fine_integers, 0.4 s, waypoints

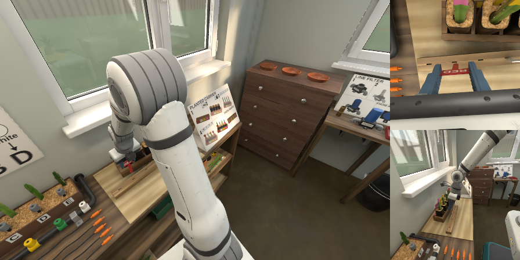R 552 73 156, 27 7 -96, 22 -97 -1, 45. Camera -7 100 730, 63 -45 -64, -59 -81 0
55181,7256,15555,-30523,-3445,-4269,4495

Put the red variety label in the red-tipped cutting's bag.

61445,-441,28965,-30746,-2575,-4352,3722
